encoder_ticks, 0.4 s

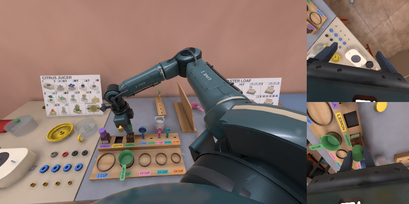R joints 103 35 -116 104 -81 77 11, 429 -168 142, -9 -10 -99, 80 -60 -1, 30. L joints 126 60 -99 95 -69 111 -142, 419 333 401, -1 0 -100, 0 100 0, 110. Torso joints 484. Base. Head -40 38. Camera 95 -55 565, 61 -50 -61, -64 -77 0
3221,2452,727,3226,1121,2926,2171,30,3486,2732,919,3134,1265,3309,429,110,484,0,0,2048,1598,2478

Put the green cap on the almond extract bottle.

3218,2449,723,3231,1115,2925,2179,0,3486,2731,919,3133,1265,3309,429,110,484,0,0,2048,1599,2478
